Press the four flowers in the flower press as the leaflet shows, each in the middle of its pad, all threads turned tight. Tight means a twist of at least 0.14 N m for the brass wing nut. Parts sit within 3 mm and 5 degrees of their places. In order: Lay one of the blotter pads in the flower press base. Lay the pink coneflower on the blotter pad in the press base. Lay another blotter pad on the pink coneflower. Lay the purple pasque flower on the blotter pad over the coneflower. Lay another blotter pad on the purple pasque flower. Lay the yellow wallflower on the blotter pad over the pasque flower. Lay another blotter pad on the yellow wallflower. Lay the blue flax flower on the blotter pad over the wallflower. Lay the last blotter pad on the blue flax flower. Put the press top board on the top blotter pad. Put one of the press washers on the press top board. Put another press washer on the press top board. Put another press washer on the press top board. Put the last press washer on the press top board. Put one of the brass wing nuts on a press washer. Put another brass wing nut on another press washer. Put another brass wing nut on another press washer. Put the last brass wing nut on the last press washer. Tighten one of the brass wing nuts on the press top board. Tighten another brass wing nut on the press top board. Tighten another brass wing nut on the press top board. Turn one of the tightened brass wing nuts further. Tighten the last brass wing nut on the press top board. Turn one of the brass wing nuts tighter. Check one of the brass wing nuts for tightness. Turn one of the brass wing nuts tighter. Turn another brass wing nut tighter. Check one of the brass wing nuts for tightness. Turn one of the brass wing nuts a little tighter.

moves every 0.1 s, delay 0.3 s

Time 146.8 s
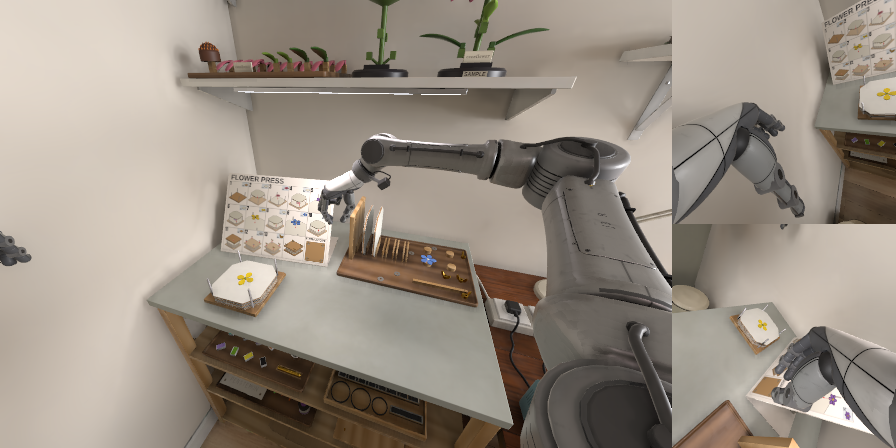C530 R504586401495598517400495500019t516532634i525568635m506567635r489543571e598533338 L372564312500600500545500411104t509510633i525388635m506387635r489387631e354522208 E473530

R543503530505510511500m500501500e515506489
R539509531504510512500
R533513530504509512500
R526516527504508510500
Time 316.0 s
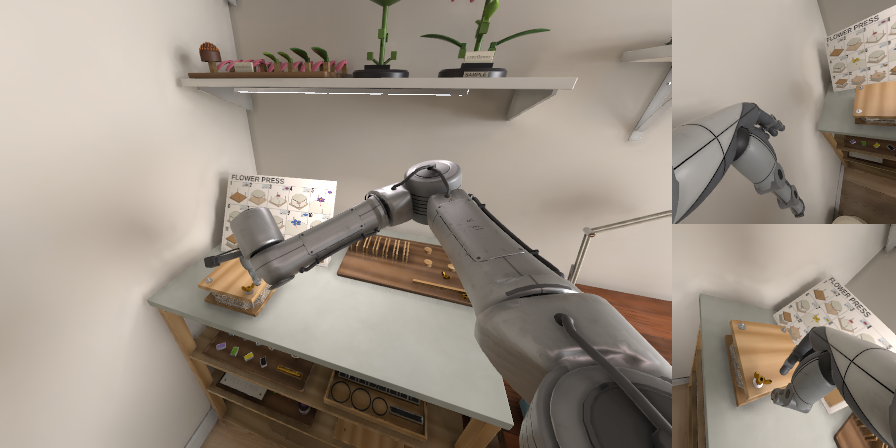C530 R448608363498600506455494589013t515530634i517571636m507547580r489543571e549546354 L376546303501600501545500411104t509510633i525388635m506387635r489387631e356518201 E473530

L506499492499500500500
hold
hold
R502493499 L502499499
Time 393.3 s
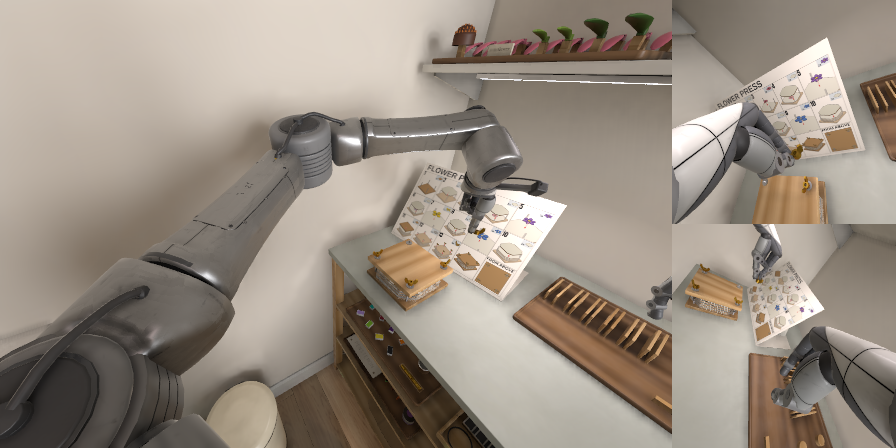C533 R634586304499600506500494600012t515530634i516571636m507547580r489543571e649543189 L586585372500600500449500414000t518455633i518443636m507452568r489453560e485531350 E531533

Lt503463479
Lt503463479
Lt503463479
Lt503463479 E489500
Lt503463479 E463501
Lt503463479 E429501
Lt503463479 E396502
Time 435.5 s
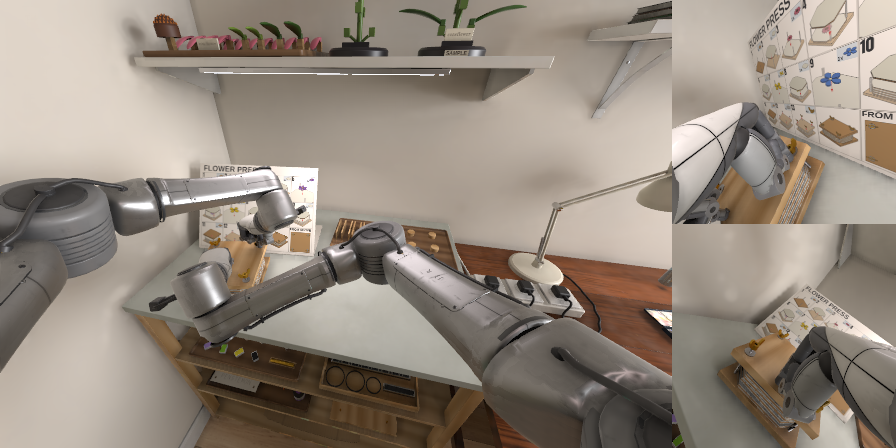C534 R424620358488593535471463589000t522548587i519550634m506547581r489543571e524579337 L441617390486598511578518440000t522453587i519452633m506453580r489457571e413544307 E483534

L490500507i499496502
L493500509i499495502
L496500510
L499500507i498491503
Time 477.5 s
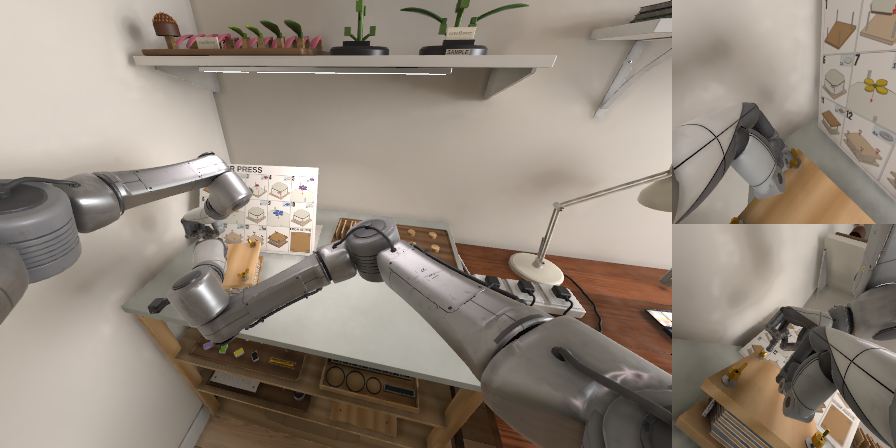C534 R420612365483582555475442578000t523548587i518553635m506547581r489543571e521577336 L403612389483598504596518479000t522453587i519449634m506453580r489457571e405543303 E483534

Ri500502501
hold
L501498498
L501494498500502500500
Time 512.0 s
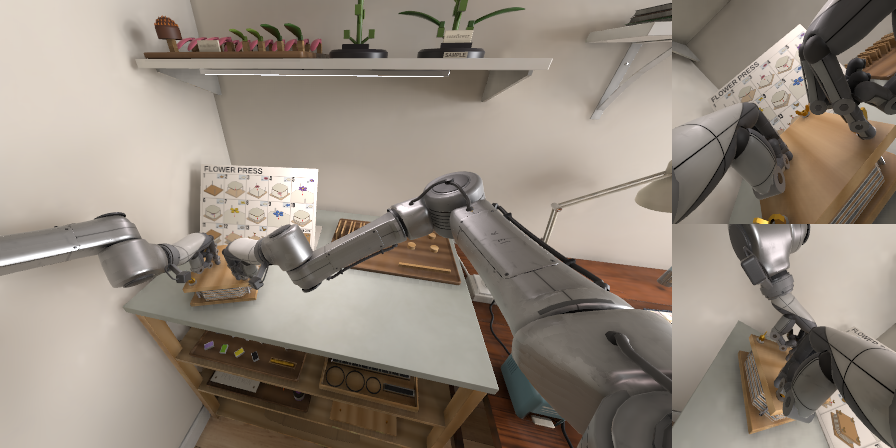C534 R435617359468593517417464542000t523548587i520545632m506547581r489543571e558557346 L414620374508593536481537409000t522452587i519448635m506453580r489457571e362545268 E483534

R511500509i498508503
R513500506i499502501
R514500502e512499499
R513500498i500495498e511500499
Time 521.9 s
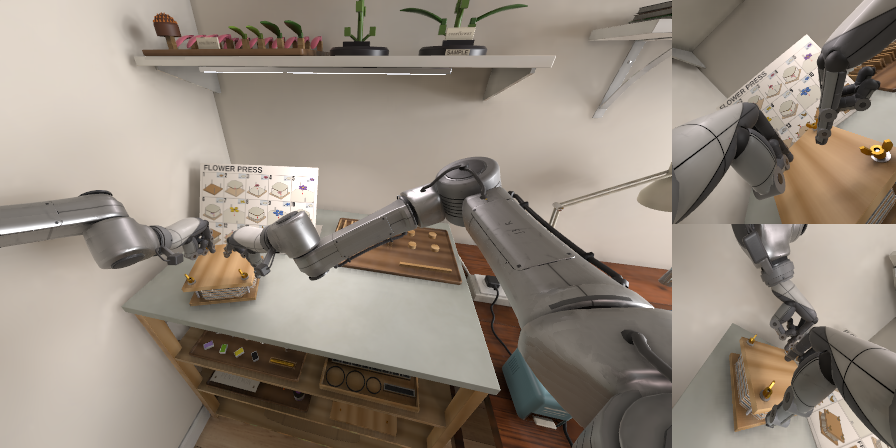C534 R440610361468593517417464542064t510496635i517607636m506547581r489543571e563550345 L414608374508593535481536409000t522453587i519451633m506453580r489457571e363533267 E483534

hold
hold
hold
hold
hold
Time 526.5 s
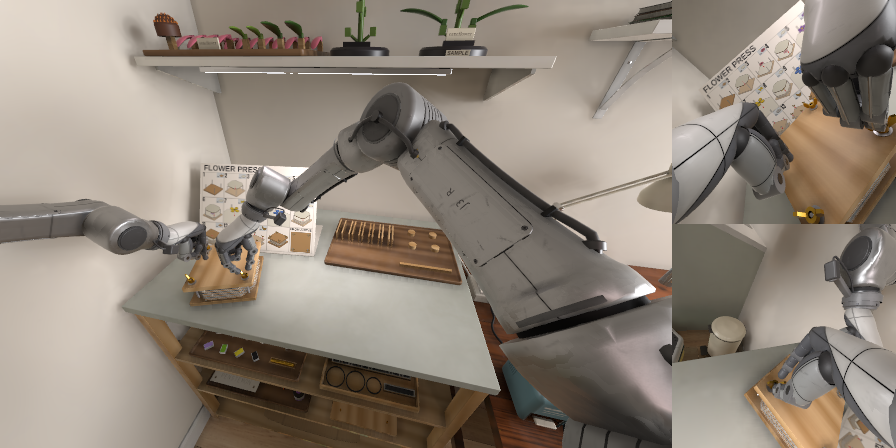C534 R439614360500600500412500453002t516537634i517563635m506547580r489543571e526522336 L408615373504599516479517404000t522453587i519451633m506453580r489457571e368530271 E483534

R502501499500511500500 L502508499
R502500499500520500500 L502507498500500500500
R502499499500516500500 L502507498
Li499497501
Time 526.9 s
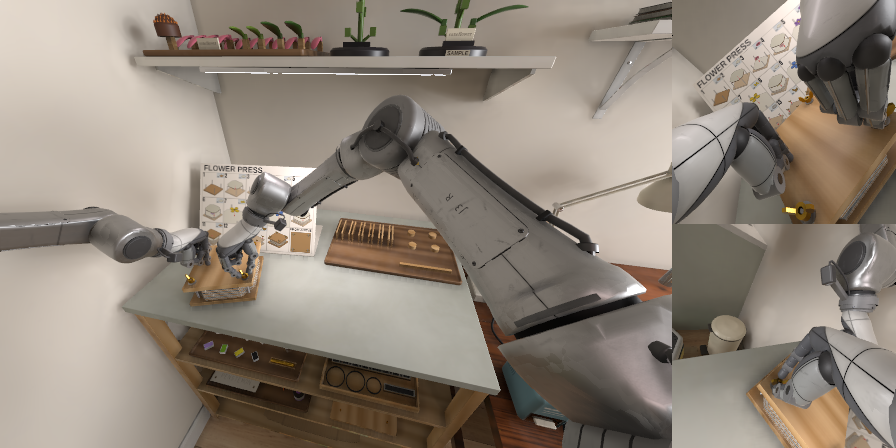C534 R439617360500600500411500454002t516537634i517563635m506547580r489543571e527525337 L408619373504599517479517404000t522453587i519452633m506453580r489457571e368532272 E483534

Ri499501500 Li499496501
hold
R501500500500502501500 Li499495502
R501500500500514501500
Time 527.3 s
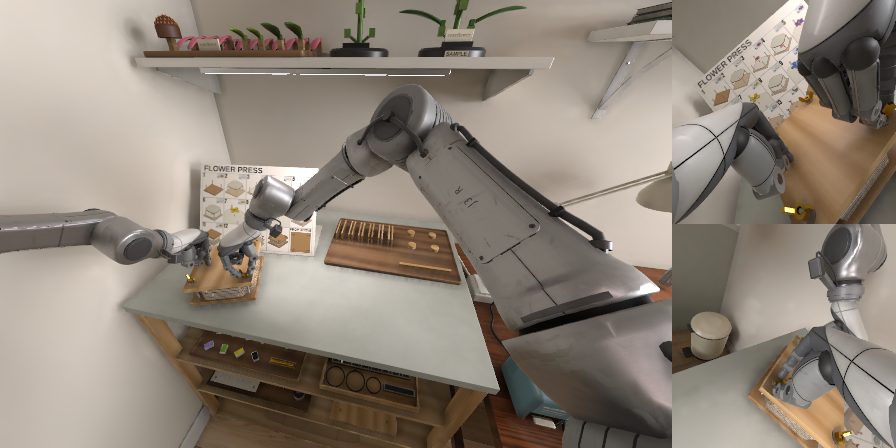C534 R439617360501600500404500472003t516536634i517564635m506547580r489543571e530522338 L408619374504598518479518404000t522453587i519452633m506453580r489457571e368533273 E483534

R501500500500526500500 Li499494502
R501499500500532500500t500501500 Li499493502
R501499499501531500500i500499500 Li499492502
R501499499501526500500t500504499i500497499
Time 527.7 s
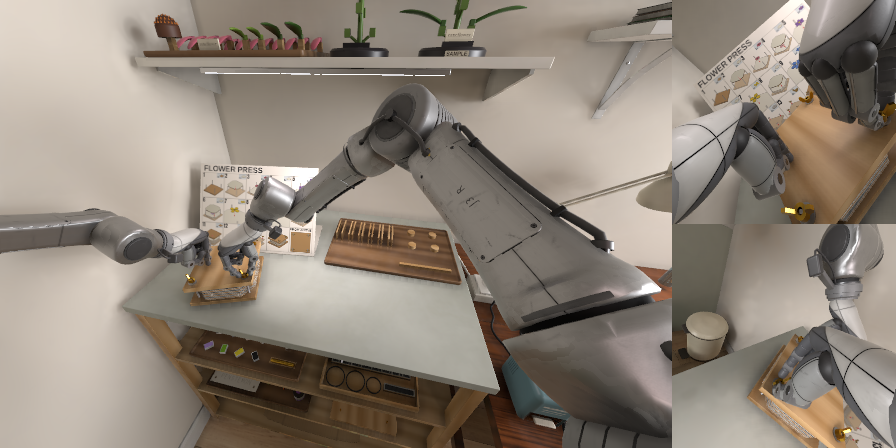C534 R439617360500600500402500479004t516536634i517565635m506547580r489543571e531521338 L408619374504598518479518404000t522453587i519452633m506453580r489457571e368532273 E483534

R501499499500520500500t501508498i501493498m500500497r500501498
R501499500500511500500t501509497i502491497r500500497 Li498492503
Rt501509498i501492498m500500496r500500497 L502507499
Rt500507498i501493498m500500497r500500497 Li498491503
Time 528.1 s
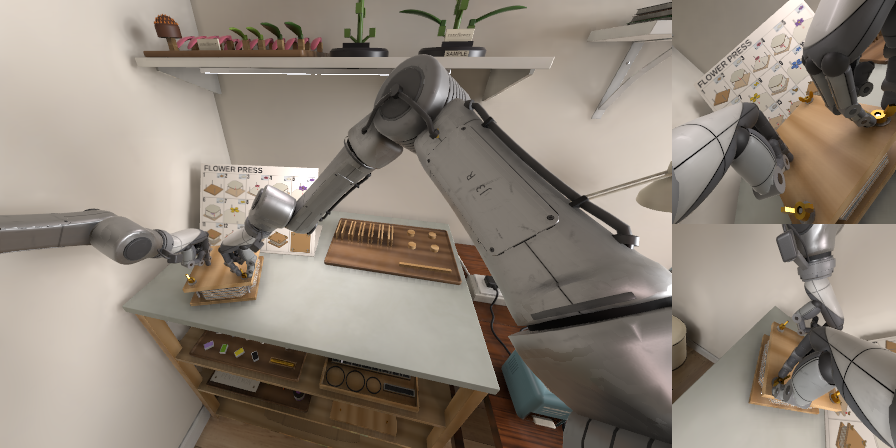C534 R439617360500600500402500522004t516536634i517565636m506547580r489543571e530513335 L408619374504598517479518404000t522453587i519451633m506453580r489457571e368533273 E483534

Rt501507498i501492498m500500497r500500497
Rt500504499i501496499m500500497r500500497 Li499492502
R501500499500501500500t500503499i500497499m500500497r500501497 Li498489503
R501500499500508500500t500503499r500501499
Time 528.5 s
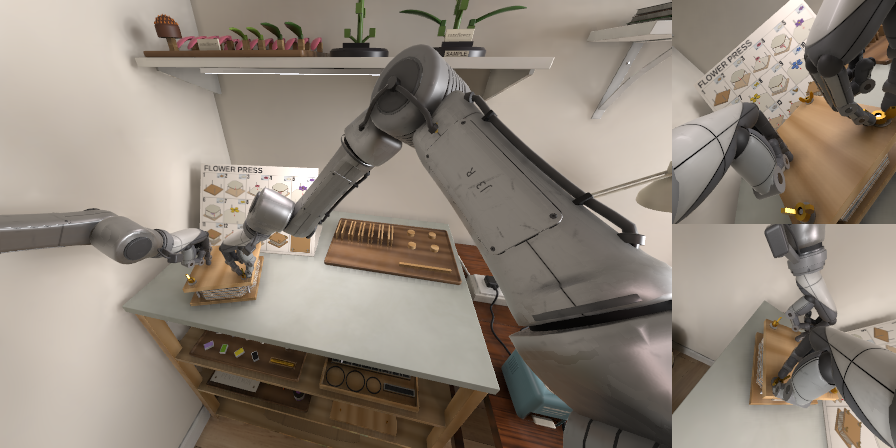C534 R439617361500600500405500532002t516538634i517564635m506548576r489543568e529512333 L408619374504598518479518404000t522453587i519451633m506453580r489457571e368533273 E483534

R501499499500514500500t500502499i500498499m500499500 Li498489503
R501499499500510500500m500499501r500500502
R501500499500504500500t500503499i500496499
Rt501506499i501494499 Li498488503
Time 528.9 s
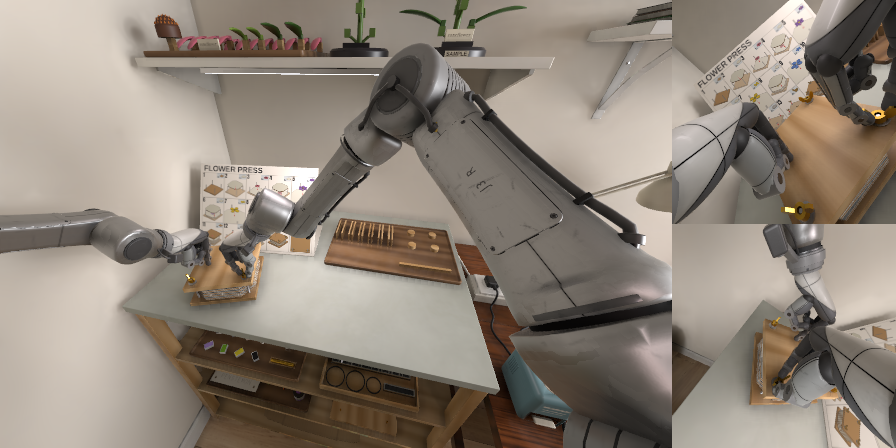C534 R439617360500600500407500536003t516537634i517564635m507548573r489544564e528511333 L408619374504598517479518404000t522453587i519451633m506453580r489457571e368533273 E483534

Rt501509497i502490497m500500498r500501498
R500499499500501500500t501510497m500500497r500501497
R500500499500508500500t500507498i501492497m500500497 Li498487503
R501500499500514500500t500505499i500495498m500501497r500501498
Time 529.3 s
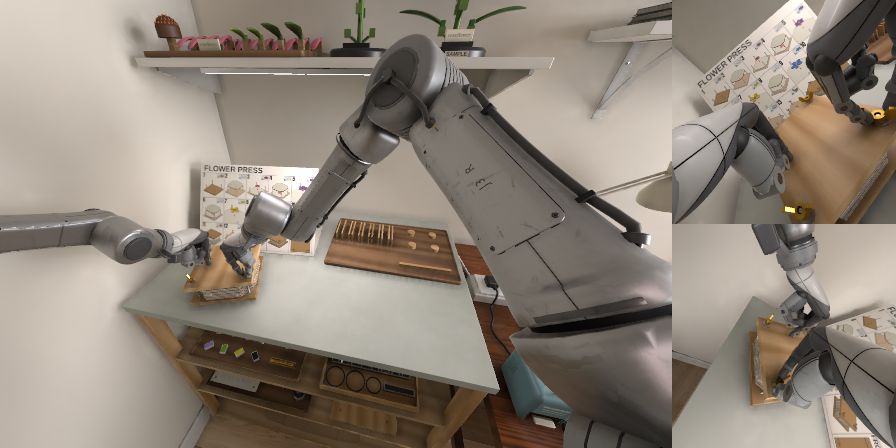C534 R439617361500600500410500544002t516537634i517565635m507547574r489544566e527509332 L408619374504598517479518404000t522453587i519451634m506453580r489457571e368533273 E483534

R501499500500511500500t500505499
Li498486504
R501500500t500506498i501494498
Li498485503
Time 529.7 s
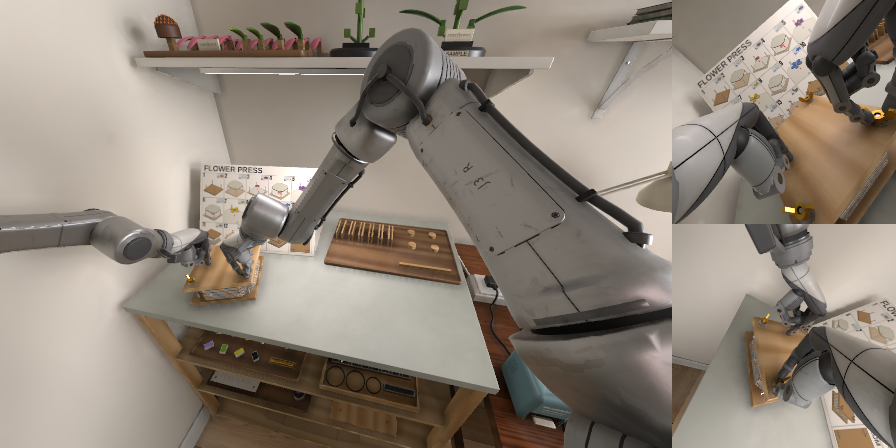C534 R439617360500600500415500553001t516538634i517563635m507547571r489545563e525508330 L408619374504598517479518404000t522453587i519451634m506453580r489457571e368533273 E483534

R501500500500501500500
R501500500500508500500t500506498i501493498 Li497485504
R501500500500514500500t500508498i501492498r500500499 Li497485503
R501499499500511500500t500509497i501491497m500500499
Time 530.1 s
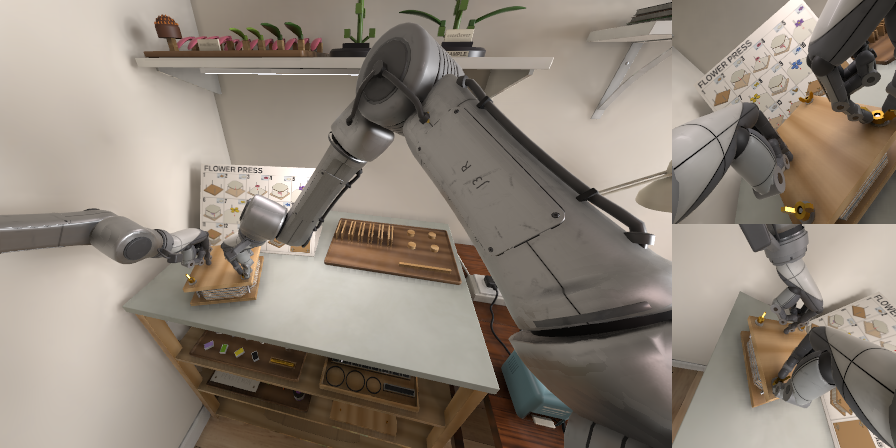C534 R439617361500600500417500556002t517538634i517564635m507548570r489546562e524507330 L408619374504598517479518404000t522453587i519450634m506453580r489457571e368533273 E483534

Rt500509497
R501500500t500507498i501492498m500500499r500501499
Rt500506498i501493498m500500499
R501500500500501500500t500506498 Li497485503
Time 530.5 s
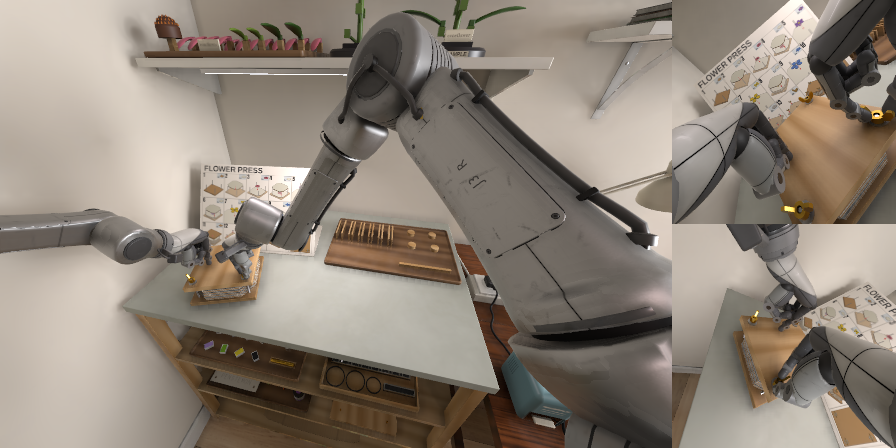C534 R439617361500600500426500567001t517538634i517564635m507548569r489546561e521505327 L408619374504598517479518404000t522453587i519448634m506453580r489457571e368533273 E483534

R501500500500508500500t500504499i501495499
R501500500500514500500t500503499i501497499m500500501r500499501e486496491
R501500499500511500500t500503499m500500502r500499502
Rt500503499i500497499m500499503r500498503
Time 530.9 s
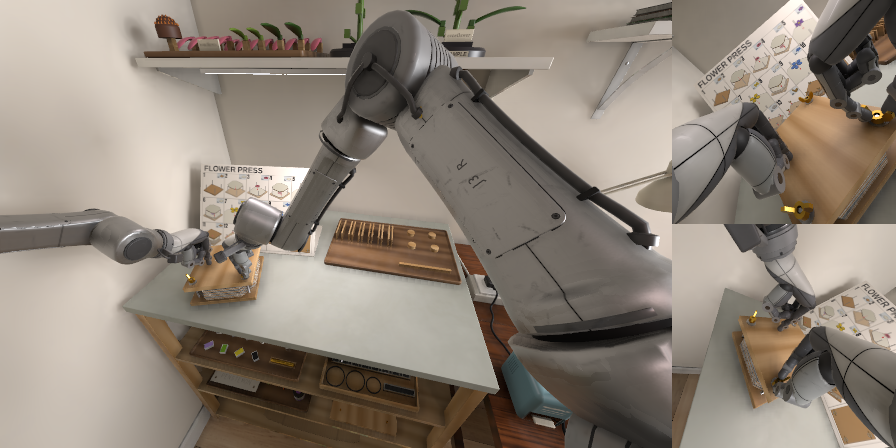C534 R439617361500600500426500568001t517539634i517563635m507548568r489547561e520505327 L408619374504598518479518404000t522453587i519449634m506453580r489457571e368533273 E483534

Rm500499503
R501500500t500505499i500494498
R501500500500501500500t500505499i501493498m500501500
R501500500500508500500t500505499r500501499e493501497
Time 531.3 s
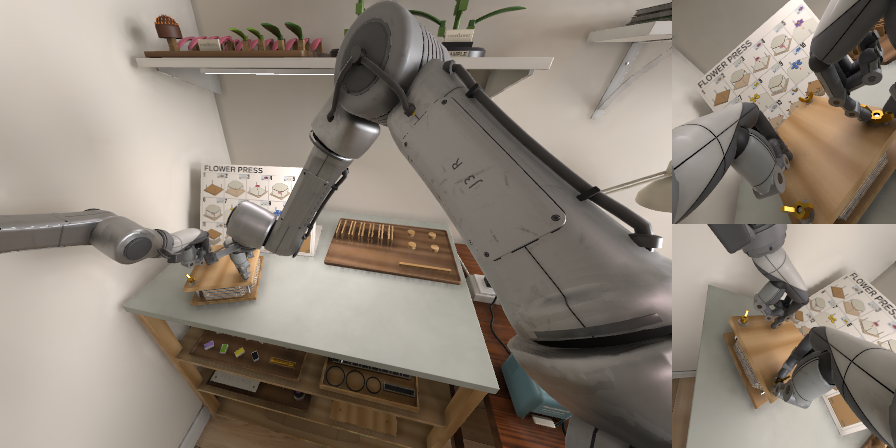C534 R439616361500600500436499577002t517538634i517564635m507548570r489546562e517504325 L408619374504598518479518404000t522453587i519448634m506453580r489457571e368533273 E483534

R501500500500514500500t500505499m500501499e490501496
R501500500500511499500t500504499i501495499
Rt500504499i500497499
Rt500502499i500498499m500499501r500499501
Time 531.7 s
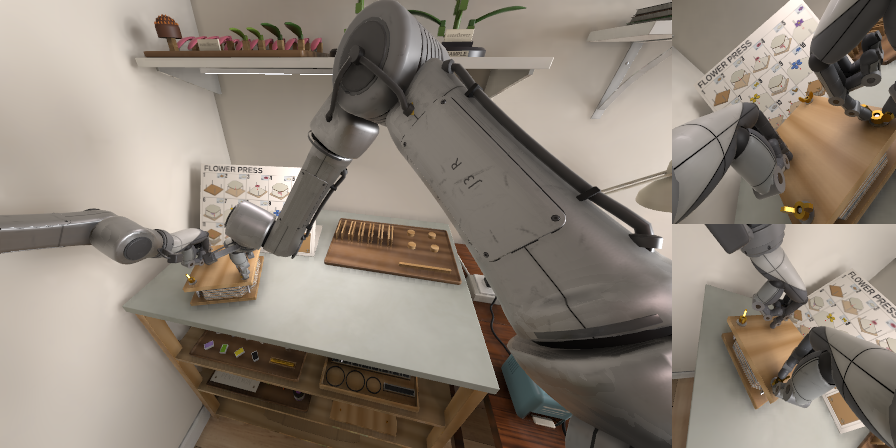C534 R439616361500600501439499579001t517538634i517563635m507548571r489545563e516503324 L408619374504598518479518404000t522453587i519448634m506453580r489457571e368533273 E483534

Rt500501499m500499502r500499502
R501501500500502500500i500499500m500499504r500499503
R501500500500508500500t500503499i500496499r500499503e498505502
R501500500500513500500t500504499m500500501r500500501
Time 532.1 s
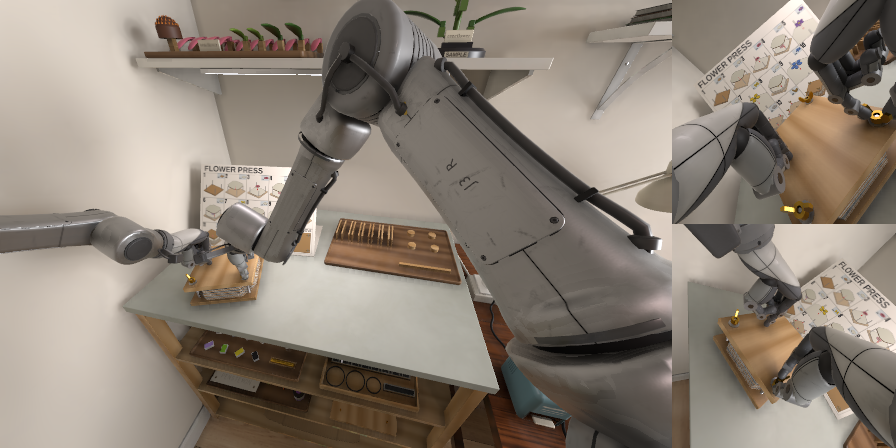C534 R439617361500600501447500585002t517538634i517564635m507548571r489546563e514503323 L408619374504598518479518404000t522453587i519448635m506453580r489457571e368533274 E483534

R501500500499511500500t500506499i501494498m500500499r500500499e496504500
R501500499t500506499i501493498m500500497r500501497
R502501500500501500500t500505499i501494499m500500497
Rt500505499r500501498
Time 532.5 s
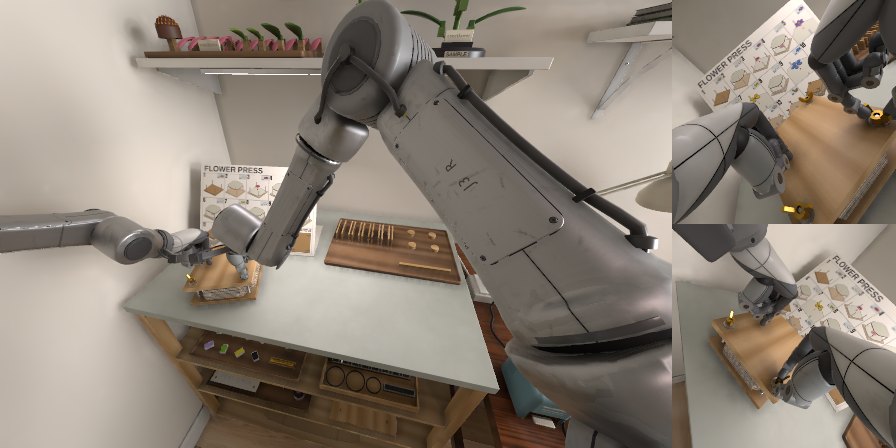C534 R439617361500600500456500590001t516538634i517564635m507547574r489544566e513504323 L408619374504598518479518404000t522453587i519448634m506453580r489457571e368533273 E483534

Rt500504499m500501498
R501501500500501500500t500503499i501496498m500501500
R501501500500508500500t500502499i500497499m500500501r500500501e495504500
R501501499500514500500t500501499i500498499m500499503r500499502e494507501
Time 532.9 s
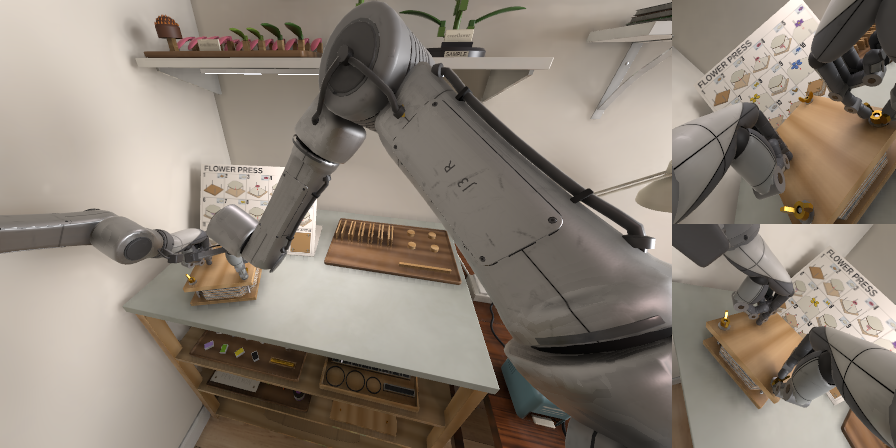C534 R439616361500600500460500591000t517539634i517563636m507547571r489545563e513504323 L408619374504598518479518404000t522453587i519448635m506453580r489457571e368533273 E483534

R501501499500511500500t500501500i500499500m500499503r500499503 Li498485503
Rm500500503r500499503
Rt500504499i500495498
Rt500504499m499500500r500500499
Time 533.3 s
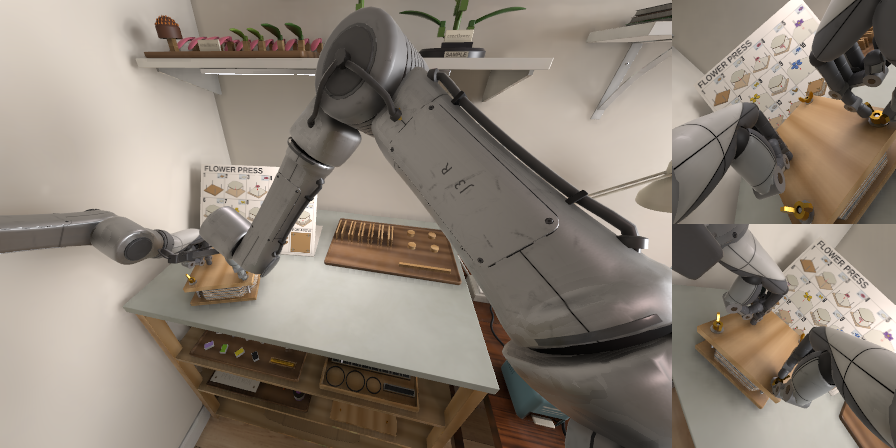C534 R439617361500600500471500596002t516538634i517564635m507547573r489545564e512505323 L408619374504598518479518404000t522453587i519448635m506453580r489457571e368533274 E483534

R501501500499498500500t500502499i500497499r500500499
R501500500499490500500t500502499i501496499e515509513
R501500500500482500500t500506498i501492498m500500498r500500499
R502501501500477500500t500507498i501491497m500500497r500501498
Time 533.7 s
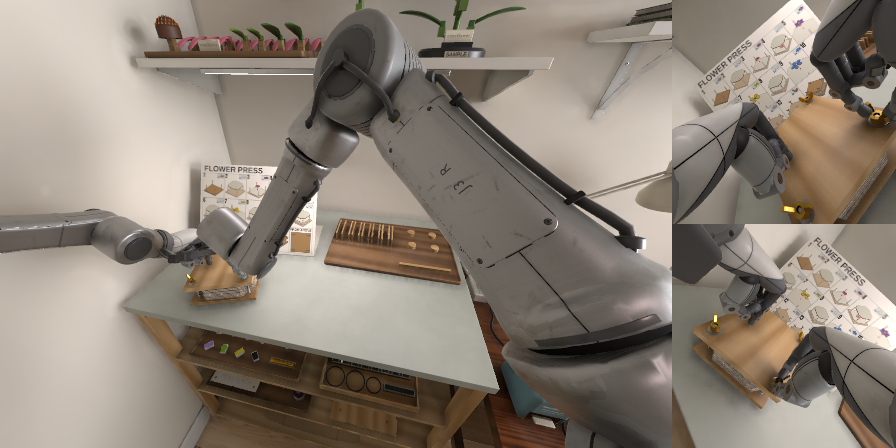C534 R439617361500600500473500596001t517539634i517564635m507547574r489545566e511506323 L408619374504598518479518404000t522453587i519448635m506453580r489457571e368533274 E483534

R501501500500476501500t500504499i501493498
R501501500499476501500t500503500i501495499 L501508499
R501500500499478500500t500503499 L501507499
R501497500499485500500t500503499 L501499500i497486503
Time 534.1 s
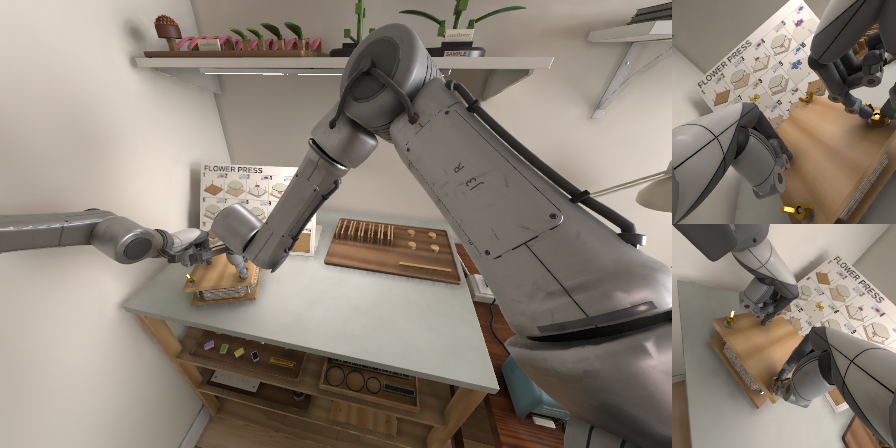C534 R439616361501600501449500586000t517541633i517562634m507547572r489545564e519508328 L408619374504598518479518404000t522453587i519448635m506453580r489457571e368533273 E483534

R501492499t500503499 L501490500
R501486500t499500500i500501500 L501481500
R501482498t499494502i499506502m500501506r500499506 L502475498i501504499
R502485497e503495499 L502476497i501509498
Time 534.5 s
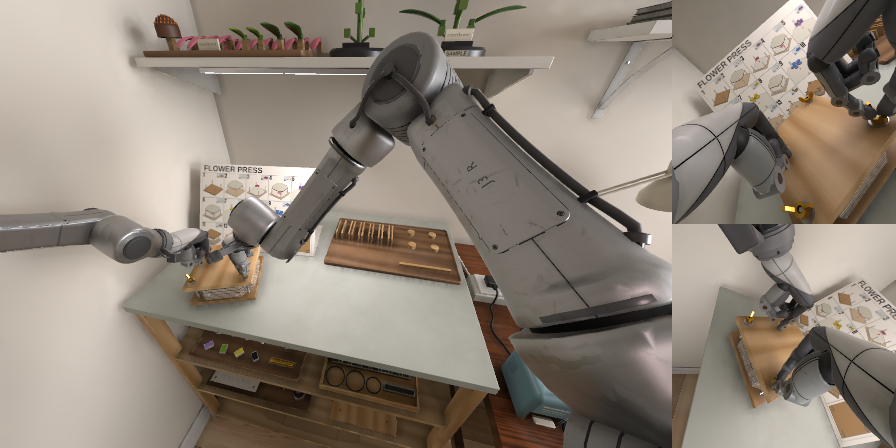C534 R439615360501600500428500570000t517543633i518558634m507547571r489545563e526509331 L408619374504599517479517404000t522452587i517440637m506453580r489457571e368532272 E483534

R502490499r500499506e504501502 L503481497i501509498
R502496501m500500502r500499504 L503490499i501504499
Rm500500502
Rm500500502
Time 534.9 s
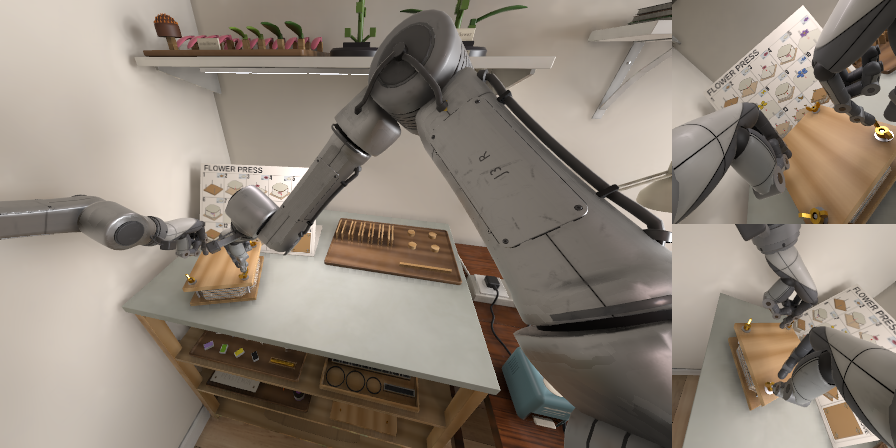C534 R439610360500600500428500570001t516538634i517563636m507548576r489544569e528505329 L408610373504598517479517404000t522452587i518445635m506453580r489457571e367529270 E483534

Rm500500502
hold
Rm500499501
hold
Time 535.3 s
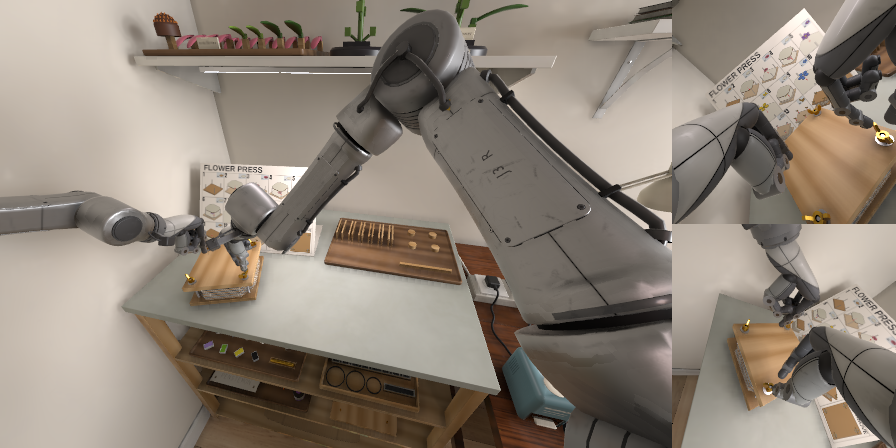C534 R439609360500600500428500570002t516537635i517564636m507548579r489543572e529505329 L409608373504599517479517404000t522452587i519448635m506453580r489457571e367528269 E483534

R501499501501498500500
R501498502501496500500
R501496505502492501500
R501494508503488501500
R501494512504484500500
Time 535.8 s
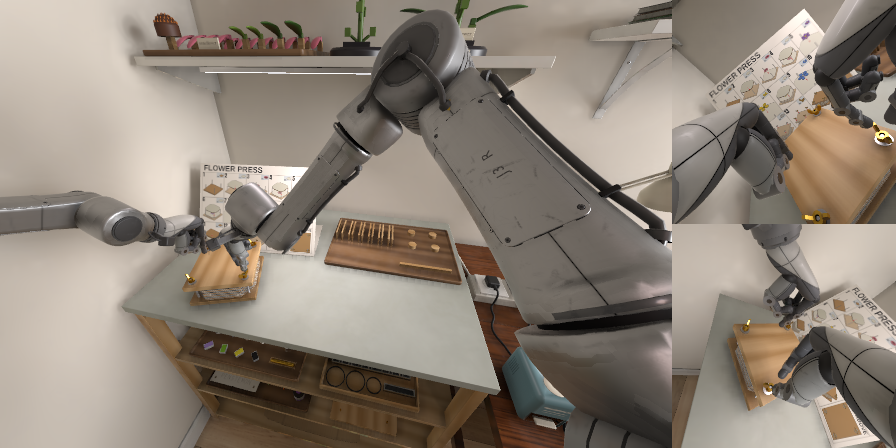C534 R439609360500600500428500569002t516537635i517564636m507547580r489543572e529505329 L409608373504599517479517404000t522452587i519448635m506453580r489457571e367528269 E483534

R501495514504483500500
R500496515505482501500 L501499499
R500496515505482501500
R500498515505482501500
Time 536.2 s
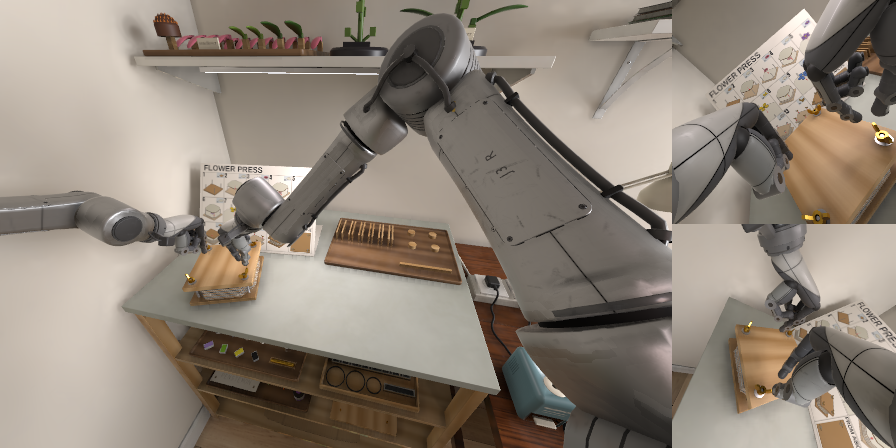C534 R439607364500600504417497556002t516537635i517564636m507547580r489543572e531506330 L409608373504599517479517404000t522452587i519448635m506453580r489457571e367528269 E483534

R499498515505482500500
R500499516505482500500
R499498516505482500500
R500500517505482500500
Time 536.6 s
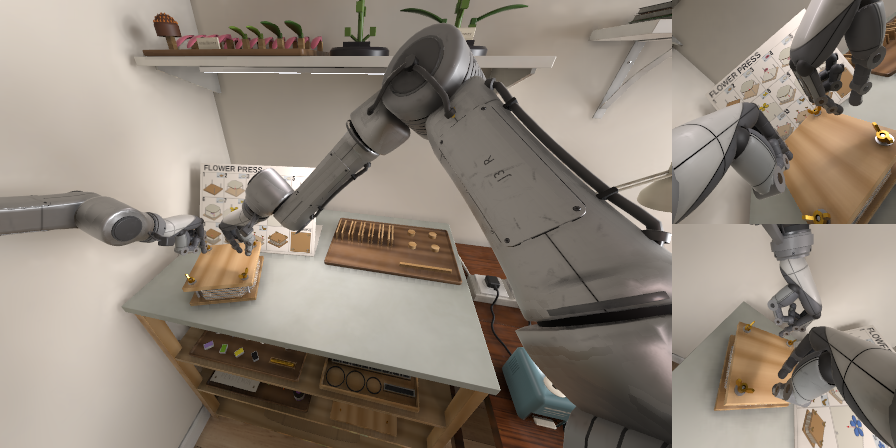C534 R438606371497599511406494532002t516537635i517564636m507547580r489543572e533508332 L408608373504599517479517404000t522452587i519448635m506453580r489457571e367528269 E483534

R500501517505482500500
R499501517505482499500
R499501516506482499500e490522507
R499502515506483499500e494527509
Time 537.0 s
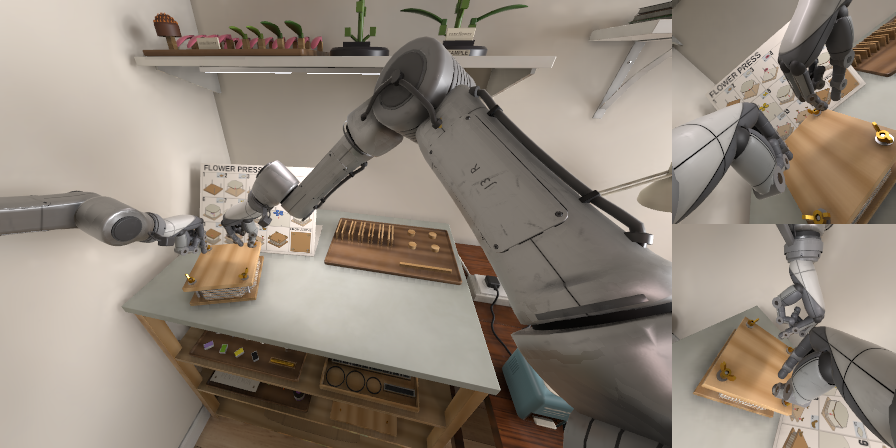C534 R437606378494598517400493505002t516537635i517564636m507547580r489543572e530511332 L408608373504599517479517404000t522452587i519448635m506453580r489457571e367528269 E483534

R500504515505484499500e495532510
R500504514504485499500e492532508
R500504512504486499500e492532507
R500503509504488499500e492528505
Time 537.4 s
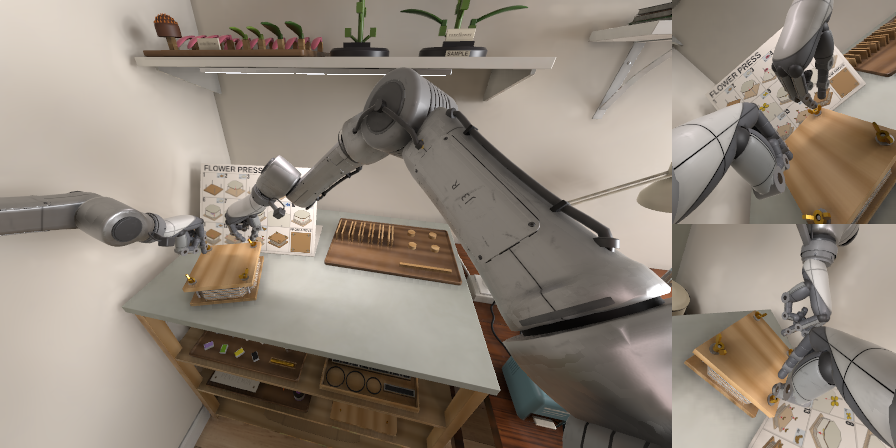C534 R436607386490597523402495479002t516537635i517564636m507547580r489543572e527518335 L408609373504599517479517404000t522452587i519448635m506453580r489457571e367528269 E483534

R500503507503491499500e491525503
R501501504502495500500e495519503
R502501501501497500500e497516503
R502499500
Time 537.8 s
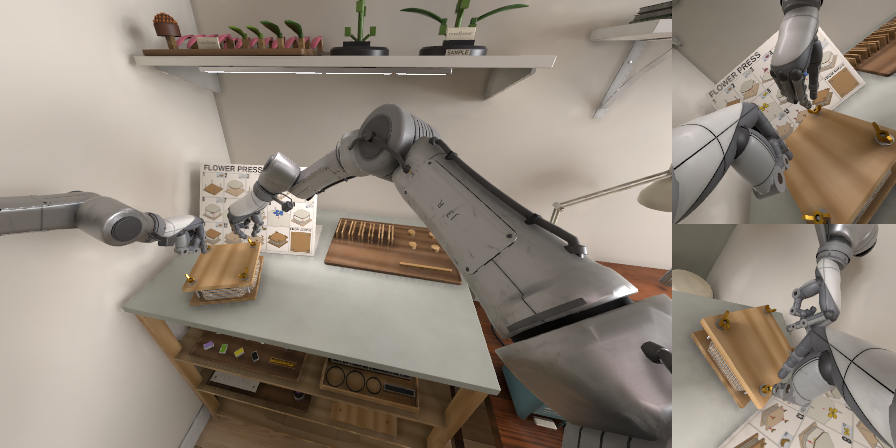C534 R435609391487595527409499459002t516537635i517564636m507547580r489543572e525528337 L408609373504599517479517404000t522452587i519448635m506453580r489457571e367528269 E483534

hold
hold
hold
hold
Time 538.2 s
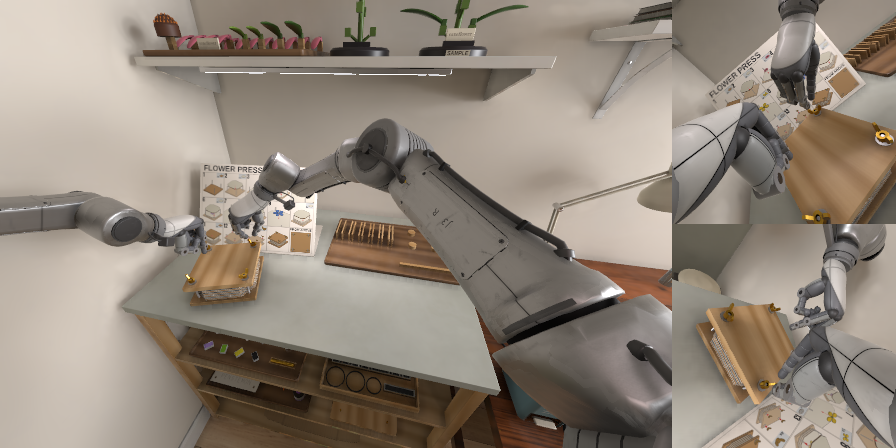C534 R435610393486595528412500453002t516537635i517564636m507547580r489543572e524533338 L408609373504599517479517404000t522452587i519448635m506453580r489457571e367528269 E483534

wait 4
R503499498 L504496498501498501500
L505493497502496501500
L509491494504493502500e513477505
R502498499 L512493490506491502500e509483503
L514496489508489501500
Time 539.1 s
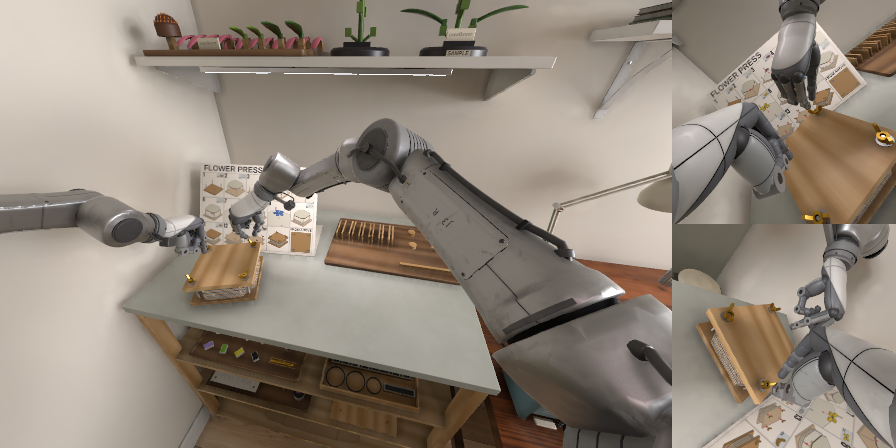C534 R435610393486595528411500453002t516537635i517564636m507547580r489543572e525533338 L409608373503598518481518403000t522452587i519448635m506453580r489457571e368527269 E483534

L512501489509488499500
L509506491508490499500
L507507495507492499500
L506506497505495499500
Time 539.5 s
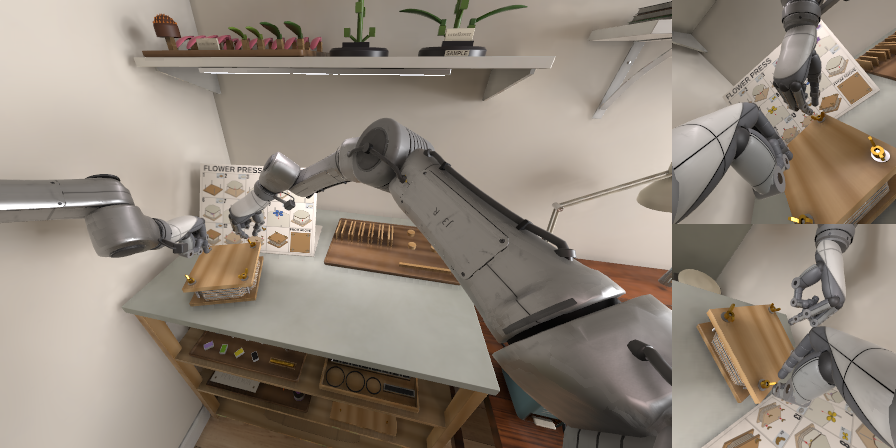C534 R435610393486595528411500453002t516537635i517564636m507547580r489543572e524533338 L413606370499596527494527404000t522452587i519448635m506453580r489457571e369521269 E483534

L505503498503497499500
L503501499
hold
hold
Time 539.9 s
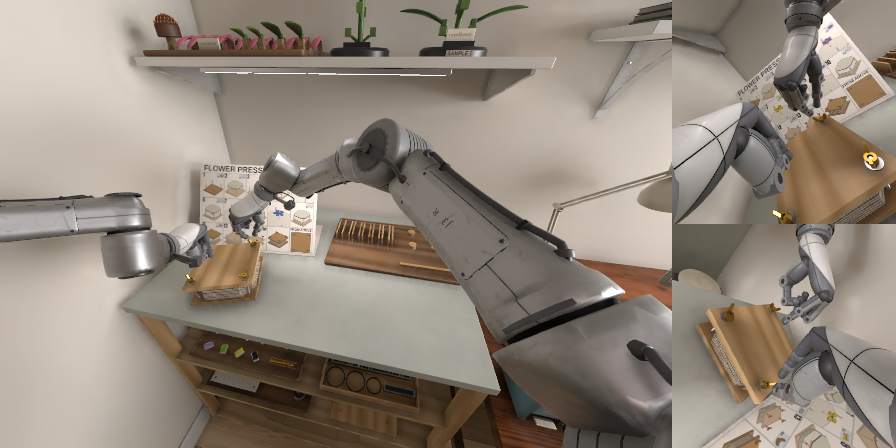C534 R435610393486595528411500454002t516537635i517564636m507547580r489543572e524533338 L415609368498594535504535407000t522452587i519448635m506453580r489457571e366529268 E483534

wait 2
R501504499 L500506499
R500509499499501500500 L500512499
R499511499e498521502 L500515499
R500510499 L500514500
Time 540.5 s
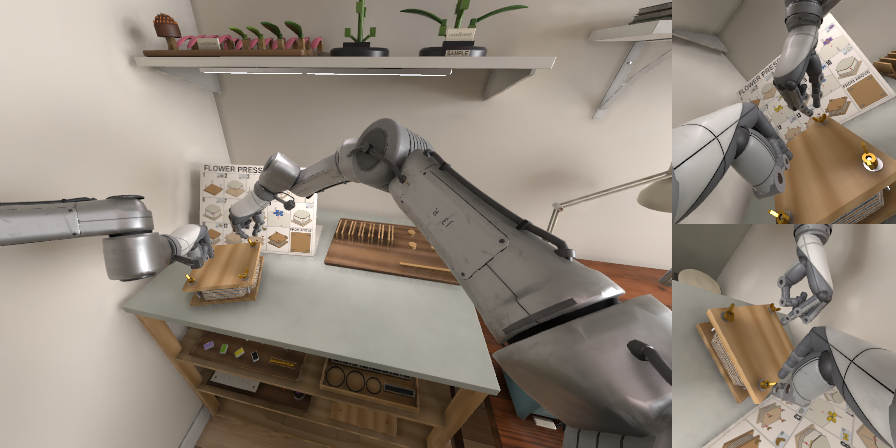C534 R435610393486595528411500454002t516537635i517564636m507547580r489543572e524533338 L415609368498593536505536407000t522452587i519448635m506453580r489457571e366530268 E483534

R502509499 L501514499
R502508498 L502511499
R501505498e500515501 L502510498
R501504498500501501500e502514502 L501509499
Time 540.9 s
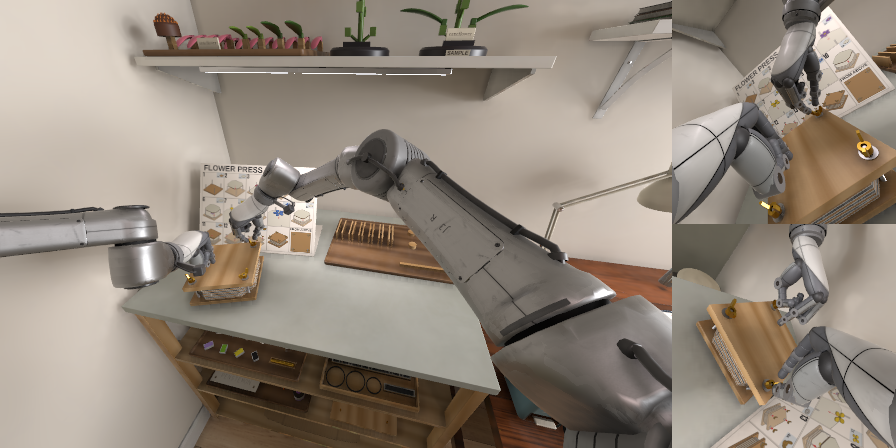C534 R435614393486595527411500454002t516537635i517564636m507547580r489543572e524537339 L415615368498593536505536407000t522452587i519448635m506453580r489457571e365534269 E483534

R502502499500506500500e504508502 L501506499
R501501499500511500500 L501506499
R500501499500514500500t500501499 L501507500
R500500499500513500500t500502499 L501508500i500501500
